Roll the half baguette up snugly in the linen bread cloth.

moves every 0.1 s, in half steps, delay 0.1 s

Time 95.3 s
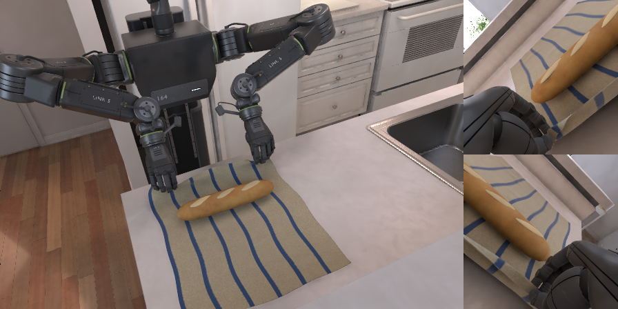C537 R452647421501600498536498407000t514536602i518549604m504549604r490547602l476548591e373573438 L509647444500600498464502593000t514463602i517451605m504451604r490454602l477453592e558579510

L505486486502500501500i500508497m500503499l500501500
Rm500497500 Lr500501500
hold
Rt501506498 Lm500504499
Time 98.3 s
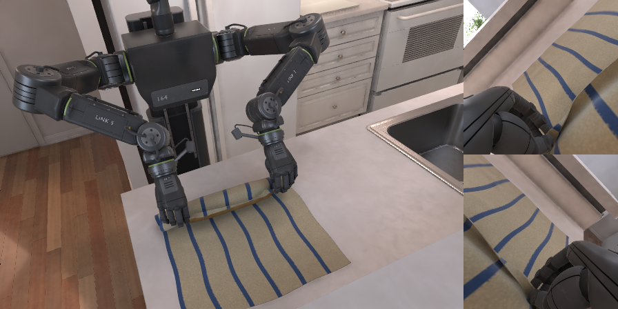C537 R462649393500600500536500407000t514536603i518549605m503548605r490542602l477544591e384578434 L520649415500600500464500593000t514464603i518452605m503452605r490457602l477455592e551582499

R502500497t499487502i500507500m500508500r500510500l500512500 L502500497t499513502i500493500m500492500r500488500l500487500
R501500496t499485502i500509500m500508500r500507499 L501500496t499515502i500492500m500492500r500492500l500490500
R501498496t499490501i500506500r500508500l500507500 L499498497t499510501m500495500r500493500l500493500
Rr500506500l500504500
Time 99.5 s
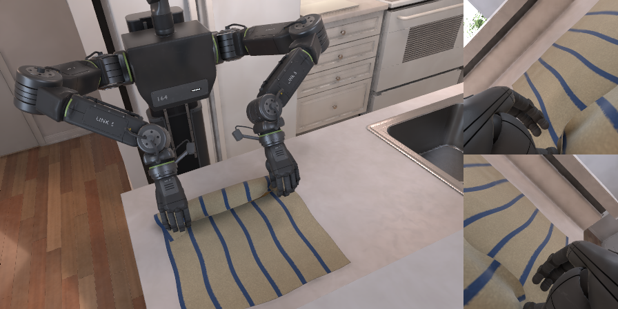C537 R463649392500600500536500407022t512522604i518556605m503557605r490557602l477559592e385579434 L520649414500600500464500593022t512478604i518443605m503443605r489443602l477442592e551583498

Rt501500500
hold
hold
hold
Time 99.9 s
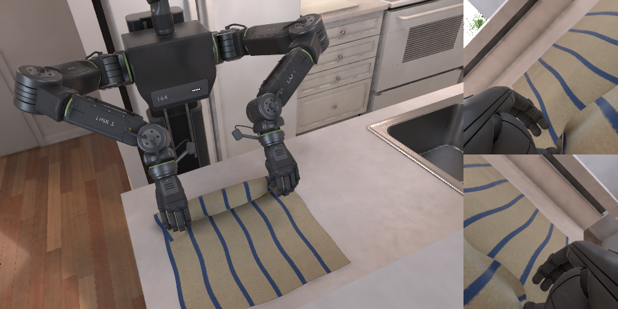C537 R463649392500600500536500407022t512522604i518556605m503557605r490557602l477559592e385579434 L520649414500600500464500593022t512478604i518443605m503443605r489443602l477442592e551582498

hold
R500476500t501497500i500502500m500502500r500502500l500502500 L501478498t500503500i500498500m500498500r500498500l500497500
R501454498t501495500i500503500m500503500r500503500l500503500 L501456496t500504500i500497500m500497500r500497500l500496500
R504438508500500493500t500490500i500509500m500508500r500508500l500509500 L492440502495500504500t500509500i500492500m500492500r500491500l500491500
R507438525499498484500t499497500i500503500m500502500r500503500l500503500e478476511 L479438512489500509500t500503500i500498500m500497500r500497500l500497500
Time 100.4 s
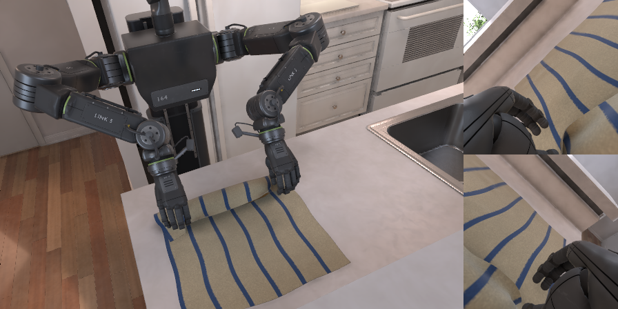C537 R463645392500600500536500407028t513519604i518559605m503559605r490559602l477561592e385578434 L520645414500600500464500593027t512481604i518441605m503441605r489440602l476439592e551581499

R510452548498498474500t499494500i500506500m500506500r500506500l500506500 L460452530480502518500t500506500i500494500m500494500r500494500l500494500
R514468568497498466500t500498500i500502500m500502500r500502500l500502500 L446468543476502525500t500502500i500498500m500498500r500498500l500498500
R515482581497498462500t500493500i500508500m500508500r500508500l500508500 L435482552473504528500t500508500i500492500m500493500r500493500l500493500
R515490583498496460500t500498500i500502500m500502500r500502500l500503500 L434490554472504530500t500502500i500498500m500498500r500498500l501497500e530518538
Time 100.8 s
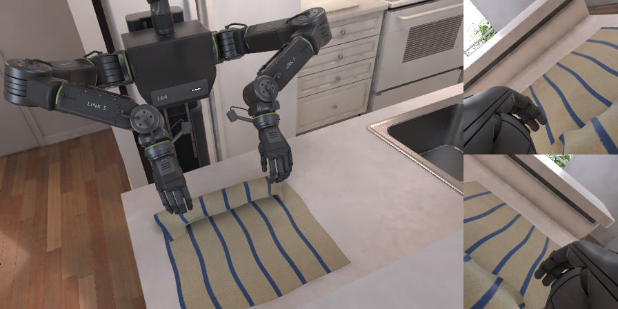C537 R466638400516599498536492407041t513513604i518566605m503566605r490566602l476569592e377575436 L513638419489599488464507593041t512487604i518434605m503434605r489433602l476431592e555580505

R512492574498496464500t500494500i500506500m500506500r500506500l501506500 L441492547475502526500t500507500i500494500m500494500r500494500l501494499
R510494560499498470500t500490500i500509500m500510500r500510500l501506499 L452494537479502520500t500510500i500490500m500490500r500490500l501494499
R506496541501498481500t500485500i500515500m500515500r500515500l501510497 L469496524488502514500t500515500i500485500m500485500r500486500l500490497
Rt500485500i500513500m500514500r500512500l500509496 Lt500514500i500487500m500486500r500488499l500491496
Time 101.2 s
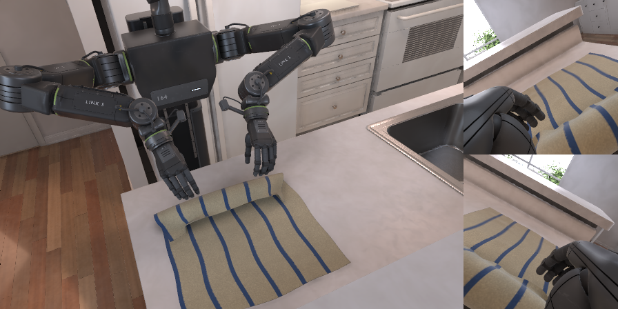C537 R468637410532595497536485408057t512505605i518574605m503574605r490575602l477576591e372579437 L505637424478595477464514592057t512496605i518425605m503426605r489425603l477424591e558582509

Rr500509500l500508497 L494498505498500503500i500492500m500491500r500491499l499492496
Ri500504500l499505497 Lr500495500
Rl499504498 Li500499500
hold
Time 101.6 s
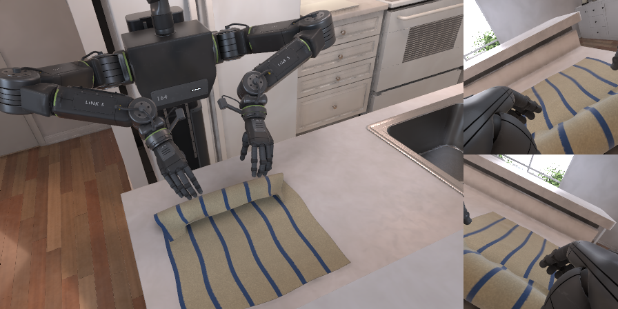C537 R468637411534594498536485408081t512493604i518586605m503585605r489586603l477584588e371580437 L503637425476594475464515592080t512507604i518414605m503414605r489414602l477418589e559583510

R499506502492500497500l500499501 L501506503492500497500
R498516499480500494500l500499500 L502516501481500492500
R499530497465500488500t500501500i500499500r500499500e500546490 L501530498466500486500i500501500r500501500l500498499
R501540496450500480500e495568487 L501542498452500481500
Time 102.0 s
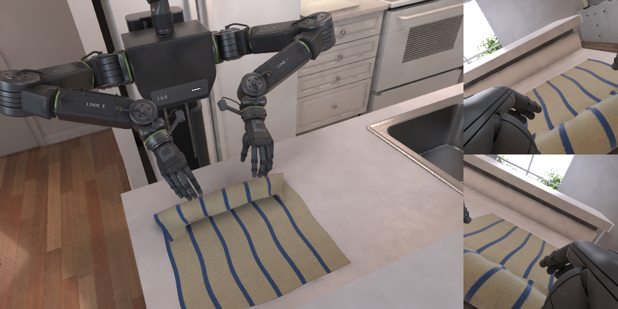C537 R468638411536593493536480409081t512492604i518586605m503586605r489587603l477584588e371581436 L504638425478593470464521591081t512507604i518414605m503414605r489413602l477417588e559584510

R502548497447500478500t500502501r500498500l500501500e500582486 L501550496446500480500t501498500r500502500l500499500
R505552496450500478500t500507502i500499501m500498500e507588486 L500552493449500482500t501493501i500501500m500502500
R506554492459500482500t500503500i500498500l500499501 L501554491459502486500t500498500i500502500l500502501
R508556488469500486500t500501500i500499500m501500500r500497500 L502556487468502490500t500499500m500501500r500504500
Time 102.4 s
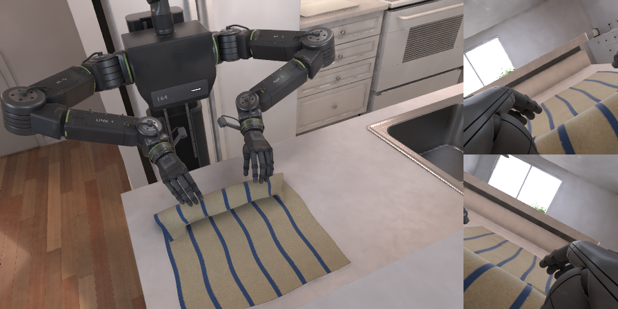C537 R469645409545584469532453418076t513496605i518585606m503585605r489585603l477584588e370592434 L505645422488584447468547582075t513503605i518416605m503415605r489415602l477416588e560596509

R506548487480500491500t500503500i500497500m501500500r500495500l500497501 L504550488478502492500t500495501i500504501m500502500r500506500l500504502
R504534491t500502500i500501499m500495500r500497500l500498501 L504534491488500496500t500496500i500504500m500505500r500504500l500502501
R501516496498500499500t500507500i500497499m500489500r500493500l500495502 L502516497497500501500t500491500i500509500m500510500r500507500l500506502
R500506500508500503500t500508499i500497498m500488500r500489500l500490502 L500506500508500503500t500492499i500509499m500512500r500511500l500510502e496488492
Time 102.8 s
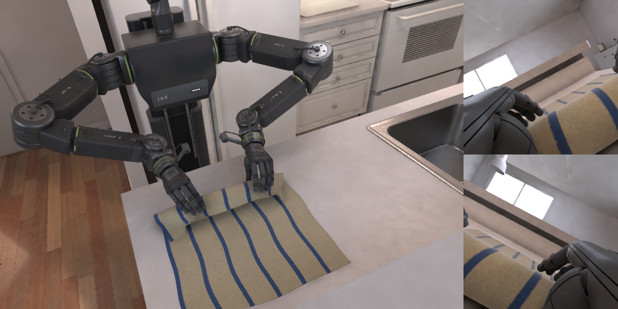C537 R470652406549578461530442424066t513501605i518579607m503579605r490580603l477578590e372602433 L505652420490578438471558576063t513497605i518422606m503421605r489421602l477421590e560606508

R500502500520500509500t499508499m500488500r500489500l500488501 L501500498522500508500t499492499i500510499m500512500r500511500l500510502
R500496500536500515500t499509500i500494499m500488500r500489500l500490500e506452499 L500496500537500513500t499491500i500511500m500512500r500512500l500507501e499470494
R499492502551500521500t499511500i500490500m500489500r500490500l500498499e506458502 L499494502552500519500t499498500i500502500m500501500r500504500l500502500e494434491
R498492503567500527500t499500500i500488500m500500499r500495500l500497500e518412503 L499494504567500527500t500491500i500504500m500502499r500503500l500501500
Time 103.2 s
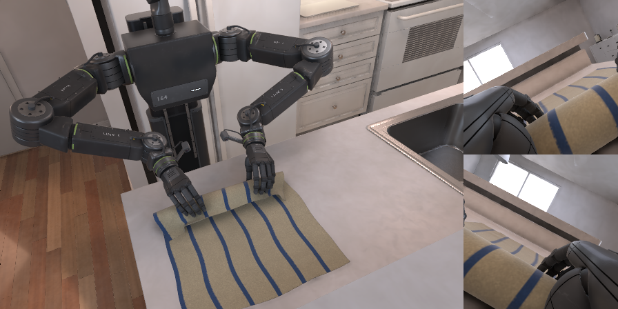C537 R470652406545584470532453418055t513505605i518573605m503571606r489571603l477567592e373599433 L505652420487584447468547582055t513496605i518428605m503428606r489431603l477431592e559602507

R498494503576500528500t500505500i500499500m500499499r500499499l500502500e533396506 L501494503574500530500t500485499i499507500m500503499
R499494502580500531500t500511500i500498500m500498499r500499499 L501492503580498531500t500484499
R499492502580502531500t500517499i499495499m500496499r500498499 L499492502580498531500i499509500r500502499
R500490500580502531500i499493500r500498500e555448501 L499492502580498531500
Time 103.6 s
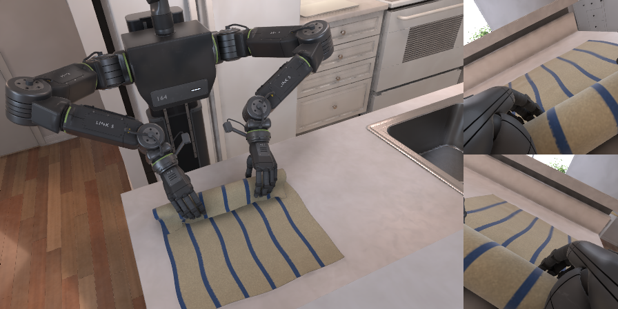C537 R469653408528595511537500407055t514505605i518573605m504571605r489570602l477568592e379582434 L505652421471595489464500593055t514494605i518426605m503427605r489430603l477431592e555586503

R500490500580502528500t499515499m500495500 L499492502580498531500
R501494503582502530500m500495500l500499500 L497496501582498532500
R499496504580500528500t499515499r500498500 L496498502579500533500
R500498507575498525500 L495500504573502531500
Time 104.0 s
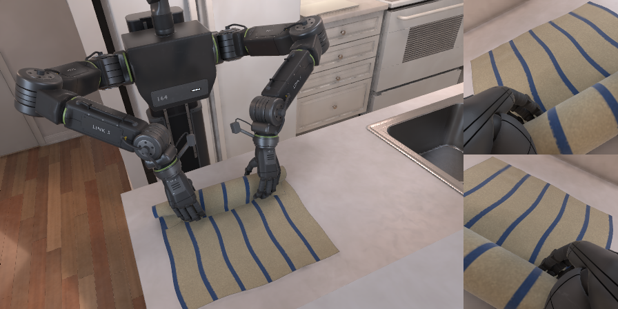C537 R469652408515588545532539414054t514505605i518573606m504571605r490571602l477568592e385580433 L505652422458588523465461585055t513494605i518427605m503427605r489429602l477431592e551584498

R500498510563498522500i500493500 L494500508561502525500
R500498510546498515500 L494500508545502519500e460528456
R499498509529500510500 L495498507528500512500t501486499i500508500r501502500e472516471
L497494501t501492500i500505500m500502500r501500500l500497500e479506481
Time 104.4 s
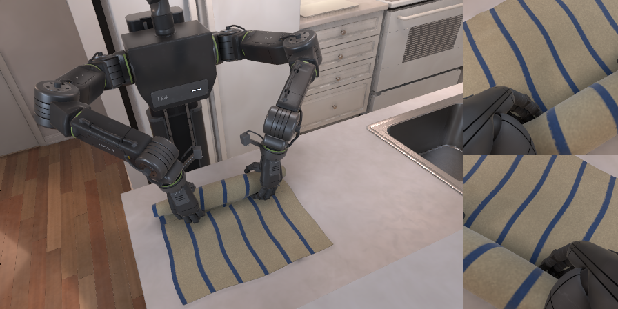C537 R469651410506570572526568432054t514506605i518573606m503571605r489571602l477568592e394587431 L504651423447569549474431568055t512494605i518427605m503427605r489430602l477431592e545590490

L499488497498500499500t500502500i500497500m500496500r501493500l500493499e492494494
L498480492480500491500t500506500i500494500m500493500r500491500l500491498
L496472495452500479500i500495500m500495500r500493500l500495499
L489466505417498465500t500509500i500492500m500492500r500492500l500494498
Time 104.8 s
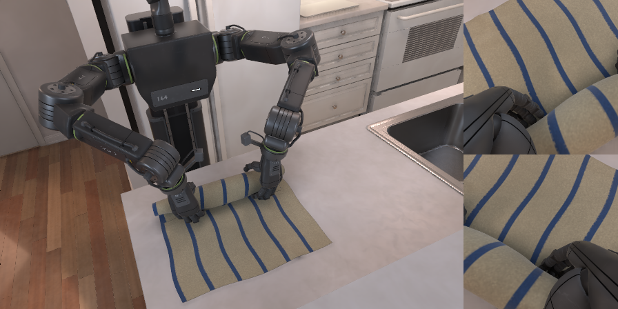C537 R469651410505566575525572435054t514506605i518573606m503571605r489570602l477568592e396588431 L504649422449573546472436571064t512499605i518422605m503422605r490422602l477423591e544587490

L481466516397500458500
L472474530392502459500l500495498
L465484537396506464500e539484556
L462498537396506464500l500498499e545554536
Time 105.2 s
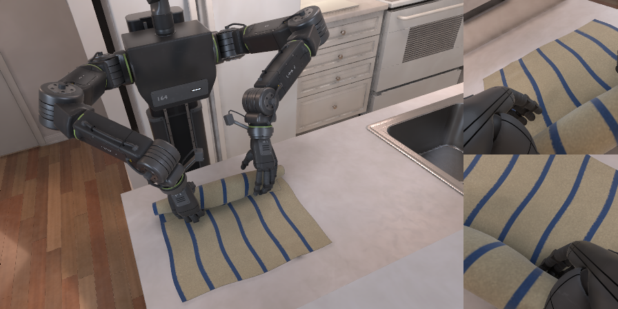C537 R468651410505566575525572435054t514506605i518573606m503571605r489570602l477568592e396589431 L503646423468595504462483591076t512505605i518416605m503416605r490416602l477418589e550578500

L463506533392506462500
L467512526390504463500
L471516517392502467500
L477520509409502474500t500498500i500501500r500501500l500501500e497644486
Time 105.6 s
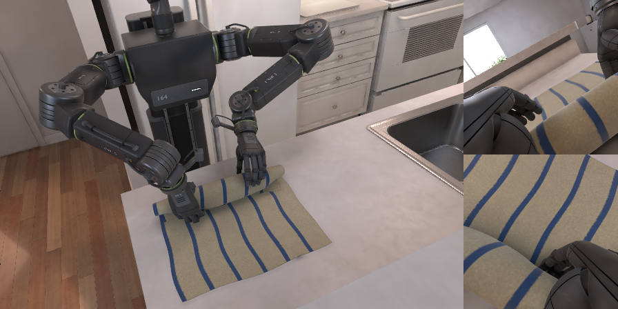C537 R469651410505566575525572435054t514506605i518572606m503571605r489570602l477568592e396589431 L499648426488587453468542585076t512505605i518416605m503416605r490416602l477417588e556588504

L486524500436500483500t500493501i500504501m500502500e494616491
L495522494464500489500t500496500i500504500m500504500r500505500l500499500e494584498
L503518492t501500500i500501500m501500500l500502502e496550502
L505512493t500497500i500502500m500501500r500505500l500505502e498530503
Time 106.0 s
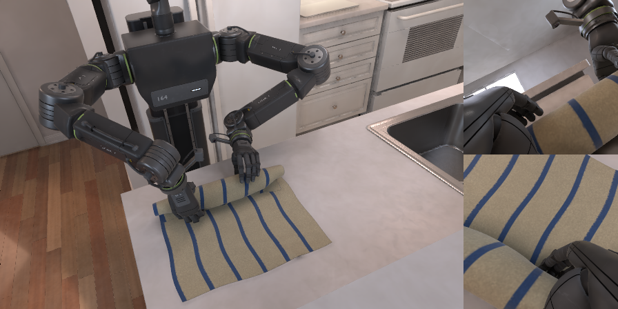C537 R469651410505566575525571435054t514506605i518572606m503571605r489570602l477568592e396589431 L497650425495567426475571566068t512500605i518420606m503419605r490419602l477416588e556606502

L505508496498498499500t500499500i500502500m500504500r500503500l500499500e498522503
L503506495t499494499i500508500m500511500r500508500l500501501e499514502
Lt499492499i500510499m500512500r500512500l500505502e500506500
Lt499492500i500510500m500512500r500512500
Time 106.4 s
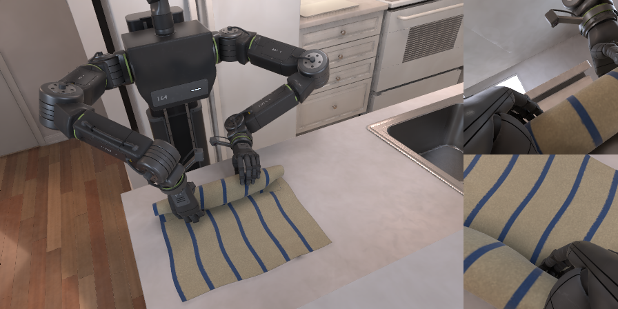C537 R468651410505566575525572435054t514506605i518572606m503571605r489570602l477568592e396589431 L498651424495566425475572565057t513495605i518425606m503425605r490426602l477419589e556610503

Lt500490500i500511500m500510500r500505500l500509502
Lt500495500i500501500m500501500l500508501
Lt500489499i500503499m500501499l500506500
Lt500484499i500505500m500503499
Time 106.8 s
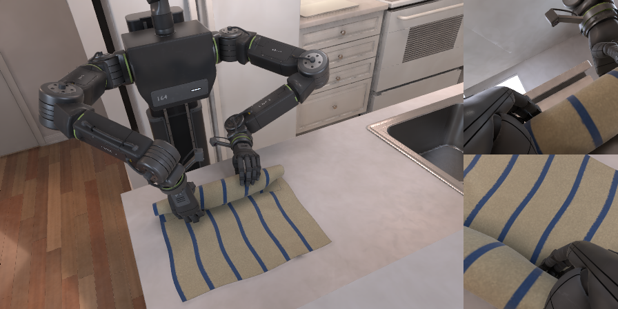C537 R468651410505567575525571435054t514506605i518572606m503571605r489570602l477568592e396589431 L498651424495566425475572565052t513494605i518429605m503429606r490431602l477431592e556610503

Li500507500r500503500
Lt500485499r500504500l500501500
Lm500505499
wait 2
R500496500t499514499 L499500502503500502500
R502494497498500499500t499508500i500497500m500499500r500501500l500501501 L500498500509500504500
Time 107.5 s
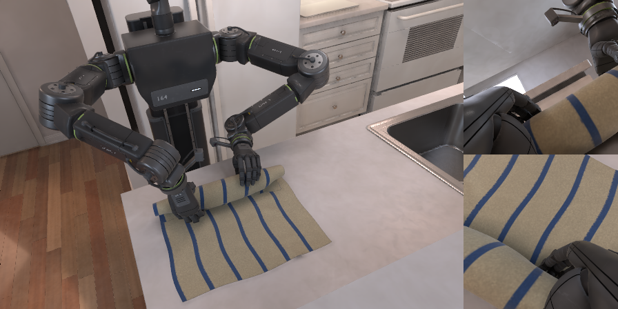C537 R469651410505566575525571435054t515506605i518572606m503571605r489570602l477568592e396589431 L498651424495566425475572565051t513492605i518429606m503429605r490430602l477432592e556610503

R505486493489500495500t498498500i500504500m500506500r500507500l500509499 L501498498520500509500
R506478495475500490500i500502500m500504500r500505500l500508500 L501496498533500513500
R506468499450500480500t498491500i500507500m500509500r500509500l500509498e452446513 L502494497546500517500
R503466509426500473500t499490500i500509500m500510500r500509500l500507498 L501494496558500521500r500502500
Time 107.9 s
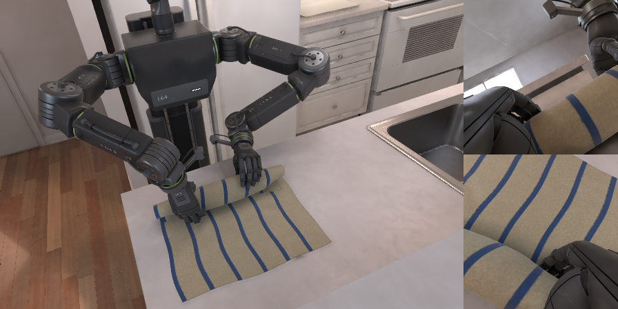C537 R469649409507571570527566430059t513504605i518575606m503576605r489576602l477576591e393585431 L498651423492574433472563573051t513492605i518429606m503429605r490430602l477432592e557606504

R502468521412500466500i500507500m500507500r500507500l500507497 L501494496563500524500e499428497
R501476534406498464500 L501496496565500525500
R500488546409496464500e439476518 L501496496562500526500r500502500
R502496550410494462500e436546497 L502496494561500525500
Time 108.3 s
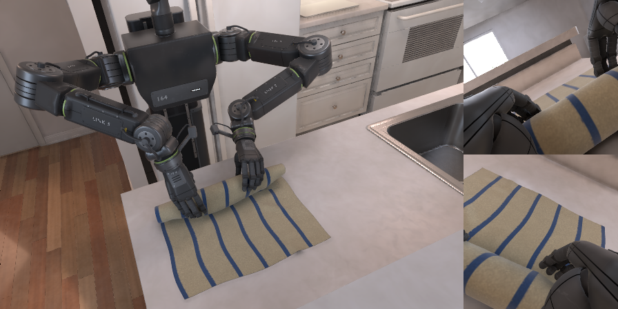C537 R470646409518592535533528410076t512495605i518584606m503584605r489584602l477583588e385575435 L498651423484589457466536587051t514492605i518428606m503428605r490430602l477432592e557598504

R504500547406496460500e442600482 L503498492563500524500
R504506539400498455500e463628477 L502498489565498525500
R506510533396498453500 L502498489569498526500
R508516527406498457500e504646483 L501500491571498527500e475480476
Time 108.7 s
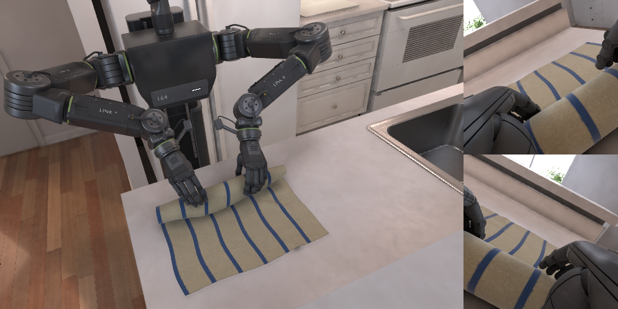C537 R470647414535593488536475410076t512495605i518583606m503584605r489584602l477584588e376584434 L499651423471595489464500593051t514492605i518428605m503428605r490430602l477432592e554588501

R509520518423500464500t500501500r500499500l500499501e507640493 L500500493573500528500
R508522506449500475500t500505501i500498500m500499500e504612501 L500502493572500530500
R506522495471502485500t500502500m500497500r500497500l500498501e502578504 L497502493567502529500
R504518488t500503500i500496500m500495500r500496500l500498501e501550506 L498502496559502526500
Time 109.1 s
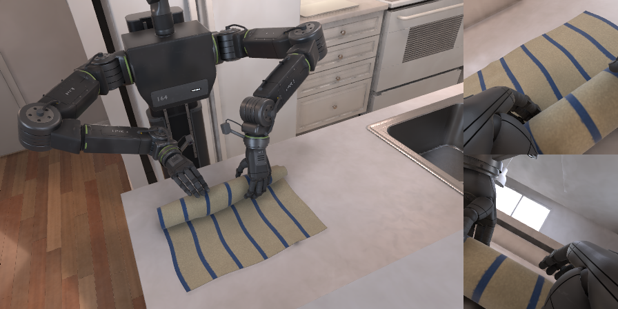C537 R473649416553569451527431433073t512497605i518582606m503583605r489583602l477583589e376607432 L499652422456585528466455583051t514492605i518429606m503428605r489430603l477432592e547589493

R502514489t500506500i500493500m500492500r500493500l500495502e497534505 L496500499548502521500
Rt500509500i500490500m500488500r500489500l500490503 L496500502536502515500
R499504497500500500500t500509500i500490500m500488500r500488500l500490502 L499498502525500510500
R500500500503500502500t500508500i500490500m500488500r500488500l500492501 L501494498t499491499i500505500m500503500r500500499l500498500e478500482
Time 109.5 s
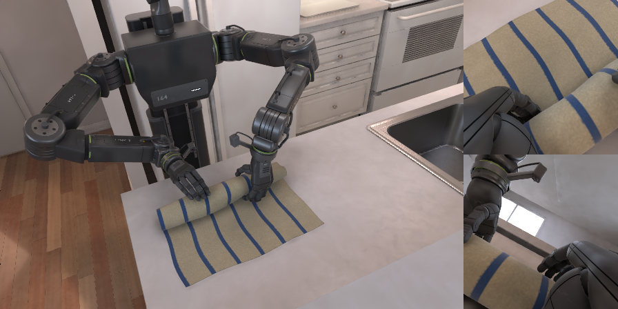C537 R473651415554566448525428435060t513503605i518575606m503576605r489576602l477577591e376611433 L498652422448570548473433569051t514492605i518429606m503428605r489430603l477432592e543592488

R500500500511500505500t500497500i500490500m500500499r500490500l500495500 L502492497503500502500t498500500i500499500m500499500r500496500l500493500e485488490
R501502498525500510500i500490500m500502500r500501500l500495500 L503484492488500496500t498508500i500492500m500493501r500491500l500489498e499480502
R501502498536500515500t499504500i500501500m500499500r500499500l500501500 L504476491471500490500t499505500i500496500m500497500r500495500l501496500e515464520
R501500496551502521500t500511500i500498500m500497500l500501500 L504468498445500477500t500510500i500492500m500493500r500493500l500494498e539448546
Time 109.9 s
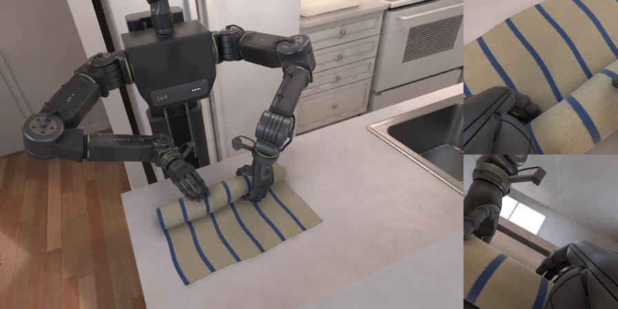C537 R473650414553569451527431432059t513500605i518571606m503573605r489571603l477568592e375610433 L499651421446567551474429566054t513493605i518427606m503426605r489426602l477425592e540591486

R502500494561502525500t500515499i500494499m500495499 L502466508422498468500t500508500i500493500m500493500r500493500l500494498e551430567
R502498494568500528500t500513500r500498500 L494470523405500461500l500493497e553426578
R503498495571500527500r500498500 L487478533396502460500l500496498
R503500495571500527500t498513500i499491500m500492500l500498500 L482488541395504462500
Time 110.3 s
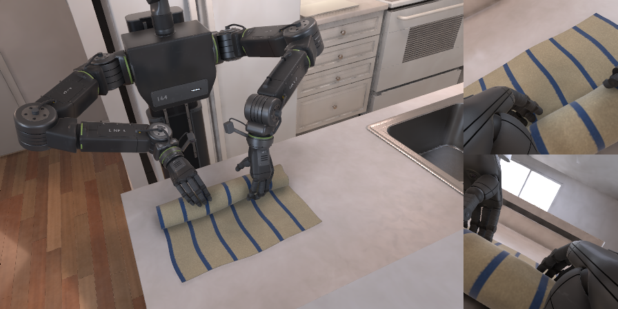C537 R473651413544586473533457416058t515505605i518574605m503575605r489573602l477570591e375601432 L500647420459588523464461585074t512504605i518417606m503418606r489417602l477418589e547582495

R502500494569500526500 L476496542397506463500
R503502492571500527500 L477504537394506463500
R503504492574502527500 L478510531390504463500e526616498
R506506492576502528500 L482516522398502468500e516636491
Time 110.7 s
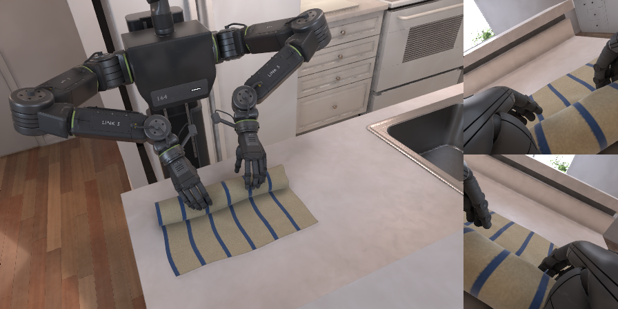C537 R473650413530595507537495407058t515504605i518574605m503574605r489573602l477569591e378591432 L499647425481594472465520591075t512505605i518416606m503417606r489416602l477416588e554582502

R505506493576500528500 L485520514412502473500i500501500m500501500r500501500l500499500e506638492
R506508495574500527500 L493522503439500482500t500499500m500500499l500501501e503618499
R505508496571498527500i500492500r500498500 L501524496464500489500t500494502i500503501m500501500r500505500l500504502e501588506
R504506501565498523500 L504520491482498495500t500498500i500503500m500503500r500503500l500502501e501556506
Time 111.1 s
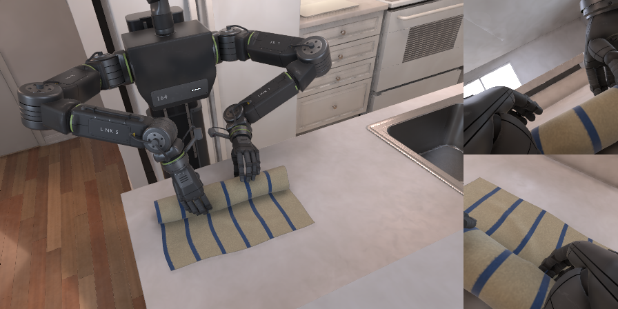C537 R473651412517588544533537413057t515503605i517573605m503573605r489572602l477569591e385588431 L497649426493572431473566570074t512504605i518417606m503417605r489417602l477416588e556602502

R503506502557498520500e569524494 L507514490t500496499i500505499m500506500r500505500l500505502e502540508
R502504504543498515500r500498500 L505508493t500494499i500508499m500511500r500509500l500509503e498526503
R501504503531500512500e546508500 Li500509499m500512500r500511500l500512502
R502500501 L502504497504500501500t500495499i500512500m500512500r500511500l500512500
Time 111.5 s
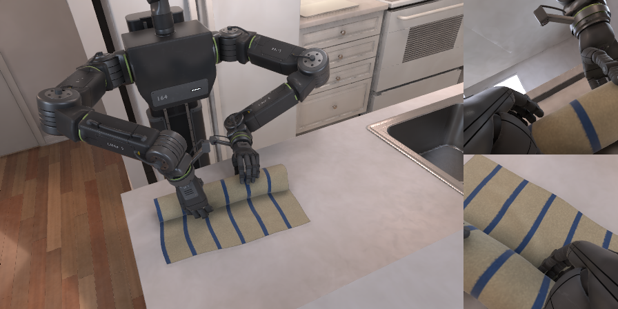C537 R474651412506570571527567431056t514503605i517571605m503571605r489570602l477568591e397592430 L498651424495566425475572565058t513496605i518425605m503426605r489425602l477426592e556610503

R501494498508500503500e523490501 L500500500509500504500t500492499i500511500m500507500r500510500l500508499e504500505
R502486497495500497500t500511500i500497501m500498500r500501500l499502500e505478503 L500498500519500508500t500490500i500505500m500505500r500505500l500503500
R502478494480500491500t500505500i500501500m500502500r500504500l500504501e486472503 L501498498531498512500t499501500i500505500m500506500r500505500l500503500
R501470496454500483500t500494500i500510500m500510500r500511500l500513498e453450509 L502498497546500517500t499495500i500503499m501502499r500501500l500504500
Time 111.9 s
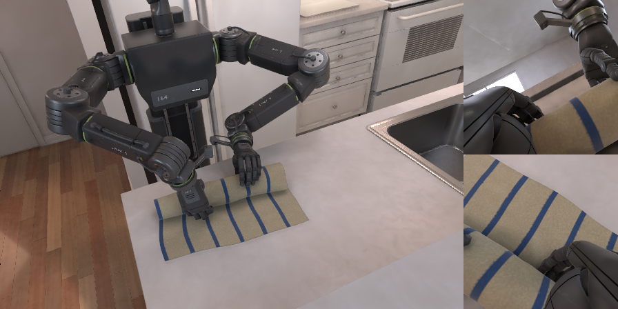C537 R474650412505568573526570433055t513504605i517572606m503572606r489571602l477570592e398590431 L498651424494570429473567569051t514496605i518433605m503432606r489432603l477433592e557608504

R496466502428500474500t500490499i501512499m500512499r500512500e427436515 L502498494558500521500t500489500i500506499m501504499r500502499
R493468514407500465500l500509496 L502498494566500524500t500484499i500508499m501504499r500502499
R488476528398498461500i500504500m500504500 L502498494569500526500
R487486540397496458500 L501498496571500527500r500502500l499503500
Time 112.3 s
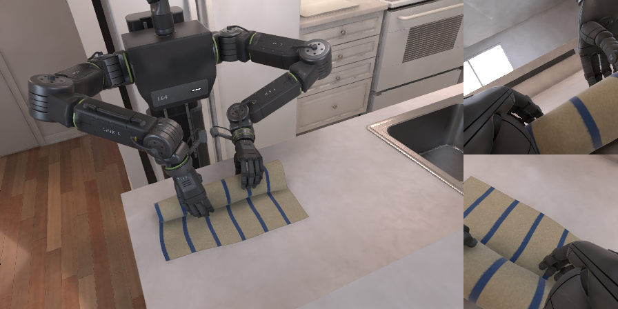C537 R474647410516589542532535412075t513496604i518583605m503584605r489583603l477582589e386579433 L498651423485587452467541585050t515495605i518432605m503432605r489432602l478435591e557599504

R487494547397494458500l500500501 L502498494570500529500t498486499m500506499
R491502545397494456500 L503498492570500529500t498486499i499510499l499503500
R494508540394496453500l499500500 L502500489570498529500
R498512530398498454500l500501500 L502502489573498528500
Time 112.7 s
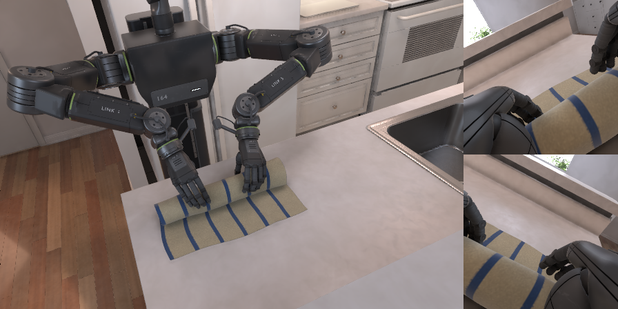C537 R472647414532595496536484408077t513495604i517584606m503584606r489584603l477583588e379581434 L498651423474595482464507593050t515495604i518432605m503432605r489433602l477436591e556591502

R501518523412498459500t500502501l499501499e502640487 L501504491574500530500r500502500e475488473
R502520511435500467500i500499500m500498500r500499500e501624496 L500504493574502530500e459510450
R503524499459500479500i500500499m500500499r500501500l500502499e497594501 L500504493573502528500
R501520491t500504500i500496500m500496500r500496500l500498501e497566505 L499504494567502527500r500502500
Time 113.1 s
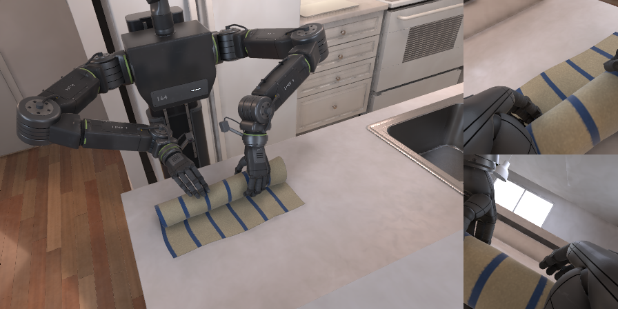C537 R472648416551573455529436429075t513496605i517583606m503583606r489583603l477582588e378601432 L499651422459589518465466587050t516496604i517433605m503433605r489434602l477437591e551589497

R501516488t500501500i500499500m501500500r500495500l500496502e497542505 L498502496559502524500e449526448
R501510491t500505501i500498501m500498501r500494500l500495502e497530505 L497500498544502521500
Rt500509501i500495501m500497500r500495500l500496502e499516502 L497500501531500514500e463508465
Rt500512501i500492501m500495500
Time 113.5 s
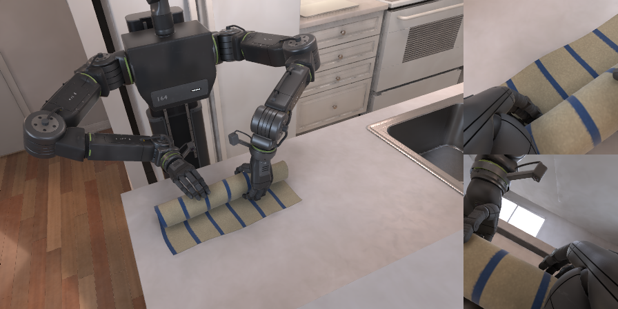C537 R473651415555566449526428435069t513500605i517581606m504582606r489579602l477579590e377609432 L499651422448572546472435570051t515496604i517433605m503433605r489434602l477437591e543593488

Rt500510500 L499500502509500504500
hold
Rm500498500
Rt500507500i500495500m500497500r500497500l500499500
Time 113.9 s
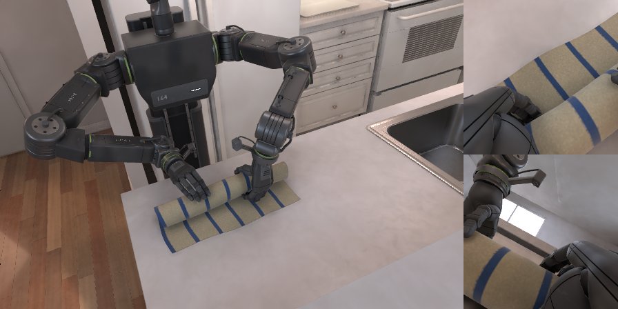C537 R473651414555566448526428435059t514506606i517577606m504578606r489578602l477577591e376610433 L498651422446566552475428565051t515496604i517433605m503433605r489434602l477437591e541593486

hold
hold
Rt499508499
Ri500495500
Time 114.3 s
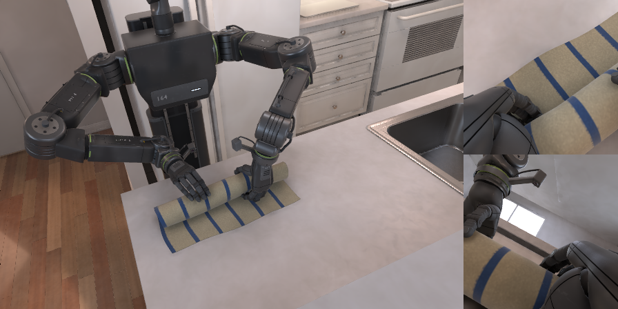C537 R473651414554566448526428435059t514506606i518577606m504578606r489578602l477576591e376610433 L498651422446566552475428565051t515496604i517433605m503433605r489434602l477437591e541593486

Rr500496500l500499501 L501498503500500500500
Rt500510499i500493500m500495499r500495500l500498501
Rr500494500l500497501
Rt499511499i500492500m500494499l500497500
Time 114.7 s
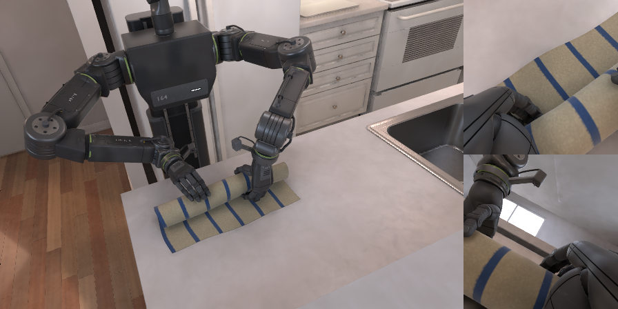C537 R473651414554566448525428435059t514506605i518576606m504577605r489577602l477576592e377610432 L498651422446566552475428565051t515496604i517433605m503433605r489434602l477437591e541593486

Rt499512499m500494500r500494500l500497500
Rt499513499i500492500r500498500
Rl500497500
Rt499514499i500492500m500494500
hold
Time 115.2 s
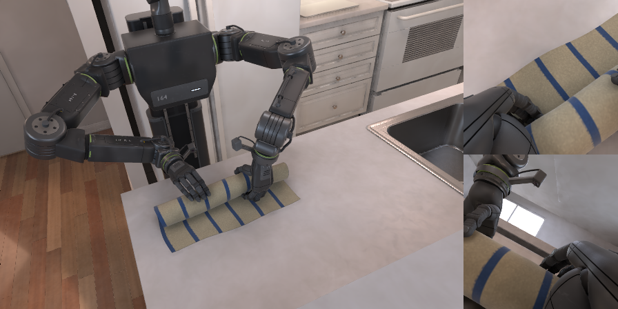C537 R473651414554566448525428435059t514505605i518575605m504576605r489576602l477573591e377610433 L498651422446566552475428565051t515497604i517433605m503433605r489434602l477437591e541593486

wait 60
R499500502504502501500 L500496500
R499500502509500504500e494502501 L502492497498500499500t498486500i500506500m500503500r501500500l500499501e491490492
R500498500522500508500 L503484492489500495500t498496501i501496501m500495501r501493500l500490501e497480501
R501498498534500514500 L504478491475500490500t497497500i501495500m500495500r500494500e510466514
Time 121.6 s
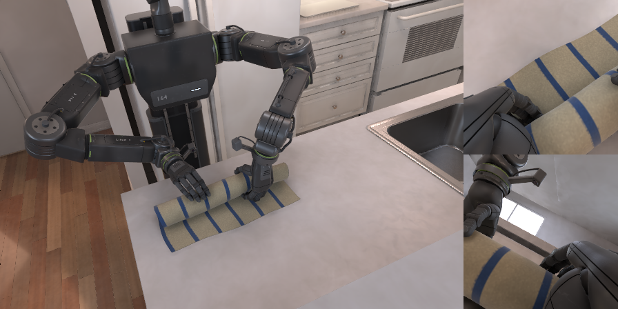C537 R473651414554567449525429434059t514505605i518575605m504576605r489576602l477573591e376610433 L498651422446566552475428565051t515496604i517433605m503433605r489434602l477437592e540593486

R502496497548500519500t499514499i500491500 L504470498449500479500t498504500i501490500m500490500r500489500l501490498
R502496497559500524500l500497501 L501466506426498470500t498512499i500485499m500487499r500487500l500489496
R503496495565500525500 L496468519407500462500t499511500i500489500
R502496497569500526500r501498500e506426499 L488476531398500461500t500506500
